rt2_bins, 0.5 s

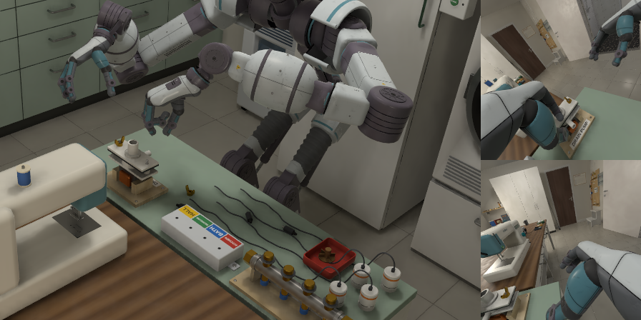R 773 -148 163, 27 65 -71, 92 -39 0, 91, tips 21 2 153, 30 113 155, 6 113 155. L 751 118 164, 7 -5 -100, -89 45 -8, 5, tips 22 -40 152, 24 -77 153, 9 -54 93. Base. Camera 1897 1350 1211, -64 -53 -55, -68 72 10

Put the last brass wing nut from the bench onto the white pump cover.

0 128 128 128 128 128 128 61 128 128 128 128 128 128 128 128 128 113 165 96 128 129 196 232 127 140 131 126 117 131 127 128 130 128 128 128
